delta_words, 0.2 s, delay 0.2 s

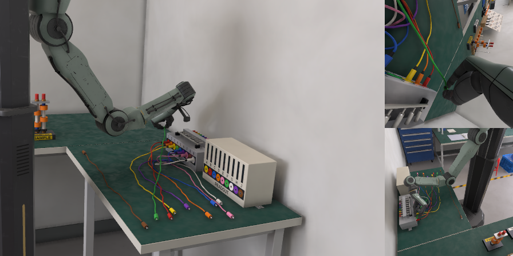R -85 541 2041, 14 65 75, -97 24 -2, 0, tips 19 44 148, 22 70 150, 8 54 76, -14 52 68. Base. Camera 663, 2 26 97, 100 -8 0

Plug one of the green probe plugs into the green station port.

R right 17 down 14 away 4 cw 1 tipright 1t501512496i502486495m500500500r500500499 B500500500
